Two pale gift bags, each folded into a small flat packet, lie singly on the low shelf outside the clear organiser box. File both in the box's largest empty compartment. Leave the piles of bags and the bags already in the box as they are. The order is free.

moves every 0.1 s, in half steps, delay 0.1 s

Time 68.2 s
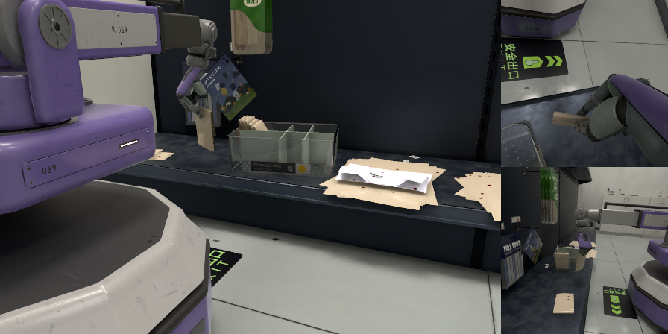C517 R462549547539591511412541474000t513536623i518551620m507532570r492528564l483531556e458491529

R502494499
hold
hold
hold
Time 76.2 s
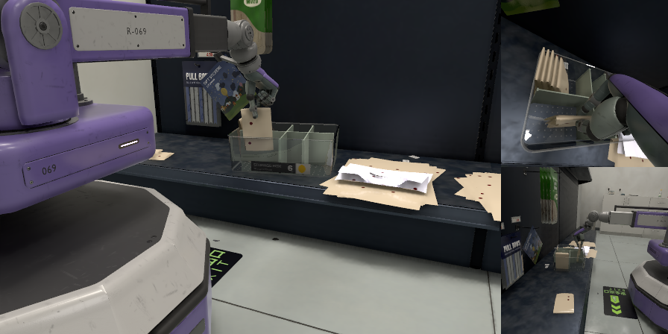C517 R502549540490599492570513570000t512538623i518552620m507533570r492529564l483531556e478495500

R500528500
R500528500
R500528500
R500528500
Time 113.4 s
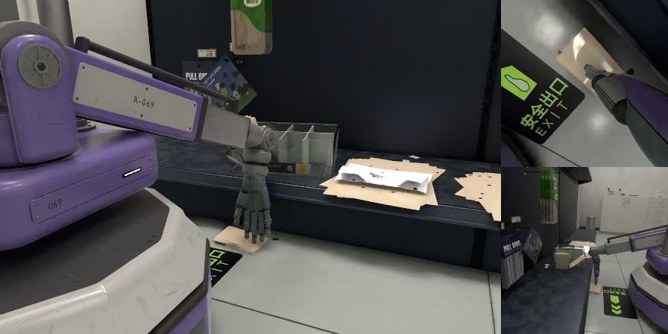C517 R490610486463552423524585546026t555604574i527640592m505649598r482641593l461620582e491551492

R575500459501500502500
R576502457503500501500
R572502452504500499500
R568504447506500498500m498500500
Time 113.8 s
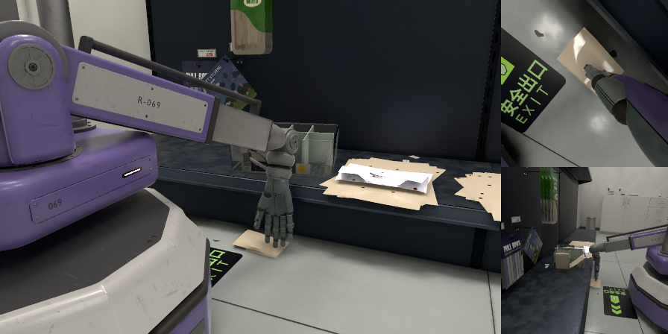C517 R504610479462553424523585547026t555604574i527640592m505650596r482641593l461620582e503551485

R564504440505500496500
R560506435507500496500m498500500
R557506432507498496500
R555504426505498496500m498499501
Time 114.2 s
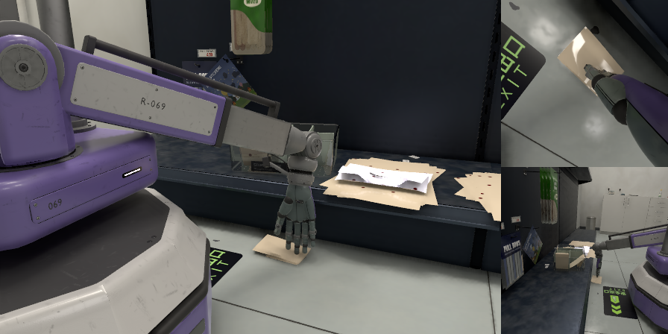C517 R516611468463557427525582551026t555604574i527640592m505650596r482641593l461620582e513551474

R554504424503500497500
R557502425503500497500
R556502430m498499501
R559502431501500497500m498499502
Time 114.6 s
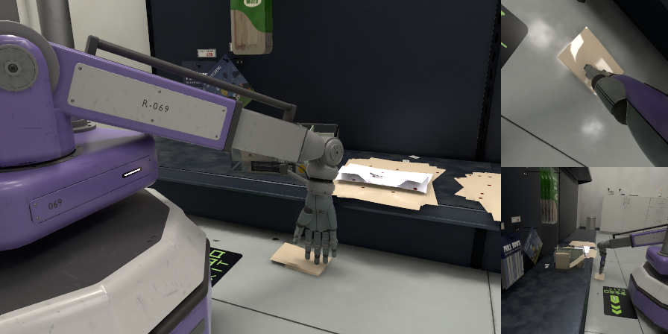C517 R527612455465561429526579555026t555604574i527640592m504650596r482641593l461620582e521550461

R559502433
R559502433
R561500437500500500500m499499501
R561500439
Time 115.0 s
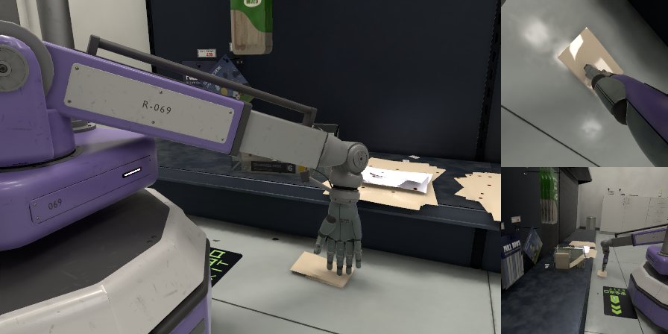C517 R538612442465562430527578556026t555604574i527640592m504650597r482641593l461620582e530550449

R563500442
R563500444499500498500m499500500
R566500446
R567500448
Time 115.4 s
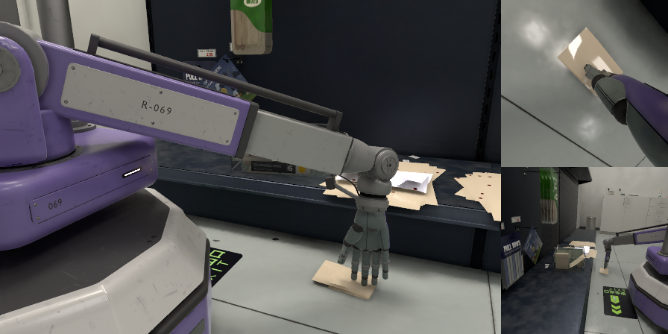C517 R550612431465563431527578557026t555604574i527640592m504649597r482641593l461620582e541551440

R567500449
R567500449
R568500451
R567500454
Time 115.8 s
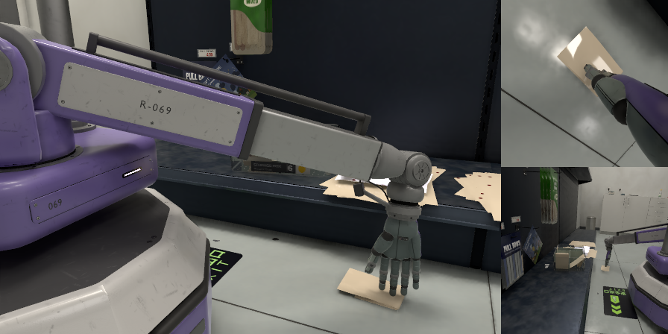C517 R562612421465564431527577557026t555604574i527640592m504650597r482641593l461620582e552551431

R565500456
R559500463
R550498468
R538498476
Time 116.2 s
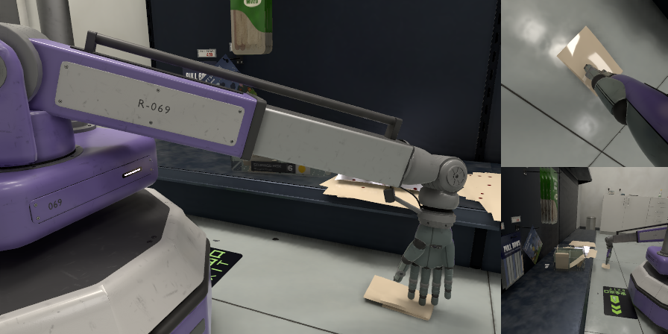C517 R574612413465564431527577557026t555604574i527640592m505650597r482641593l461620582e564552425

R525498485
R513500494
Rm498500500
hold
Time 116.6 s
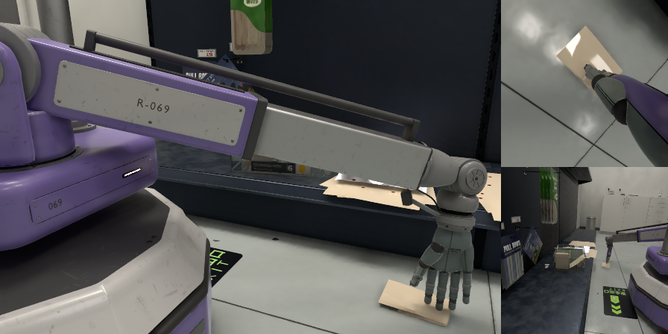C517 R580612409466563431527577557026t555604574i527640592m505650597r482641593l461620582e570552422

R499498503498500501500
hold
hold
R498490501m498500500
R499478503
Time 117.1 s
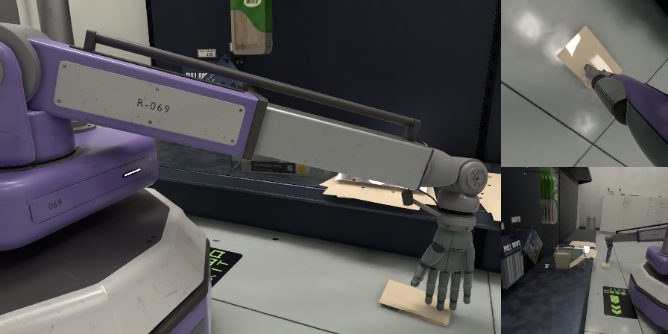C517 R580612409466563431527577557026t555604574i527640592m505650597r482641593l461620582e570552422

R496464508503500497500
R493456517511502494500
R490466527521504488500m501500500
R487484536531504485500m502500500
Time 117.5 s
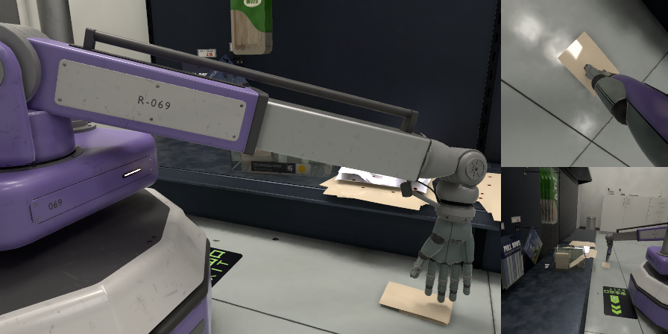C517 R580607410467566432529576559026t555604574i527640592m503650597r482641593l461620582e568547422

R485504541536504481500
R485510543538506481500
R483512544538506481500
R483512542538506481500
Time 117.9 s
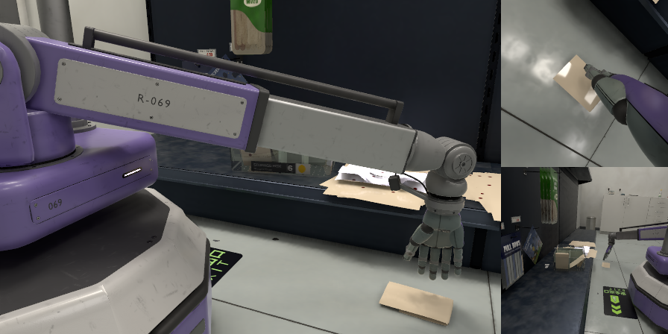C517 R578607418473582449538558572026t555604574i527640592m505650597r482641593l461620582e560543418

R483512542537506479500
R485514541537506479500
R483514544537504479500
R483514544537504479500
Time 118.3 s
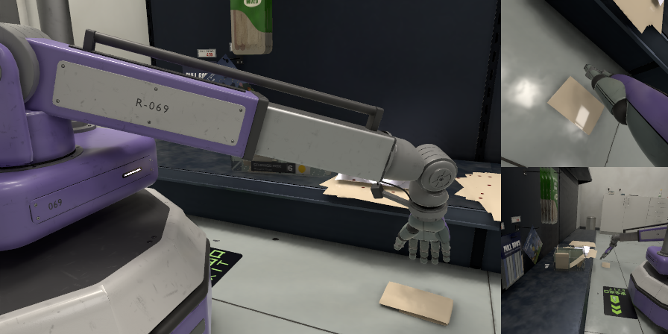C517 R575610427483594470547534582026t555604574i527640592m505650597r482641593l461620582e550546414

R483514542537506479500
R482516540537506479500
R489510529526504485500
R494506515514502491500
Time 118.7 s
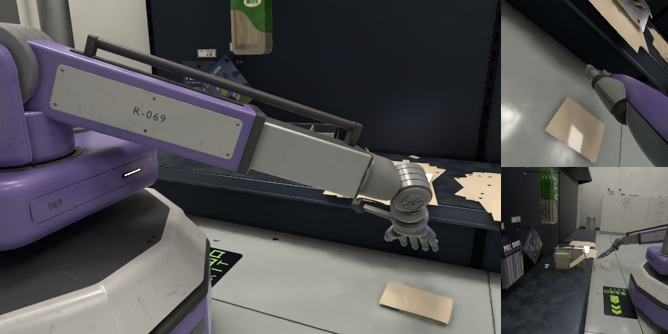C517 R573613436496600494552508585026t555604574i527640592m505650597r482641593l461620582e540552411

hold
hold
hold
Rt501500500i499499501
